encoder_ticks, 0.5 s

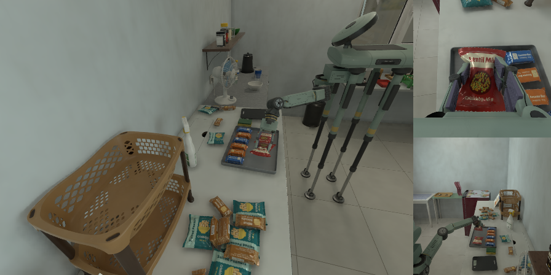R joints -81 109 106 48 98 58 -56, 637 735 991, 18 69 -70, 98 -17 9, 50. Torso joints 617. Base. Camera 669 1585 1627, 26 -79 -56, -96 -26 -7
1132,3283,3250,2591,3169,2711,1408,50,617,0,0,2048

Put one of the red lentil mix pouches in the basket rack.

1133,3298,3240,2584,3158,2727,1421,50,617,0,0,2048
